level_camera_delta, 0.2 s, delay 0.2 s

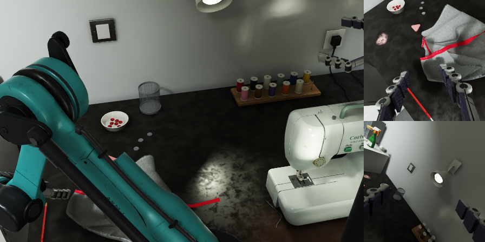R 356 482 918, -76 7 64, 58 -36 73, 116. L -349 808 729, 27 74 61, 92 0 -40, 58. Camera 1709, -1 63 78, 100 2 0

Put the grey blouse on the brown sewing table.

done
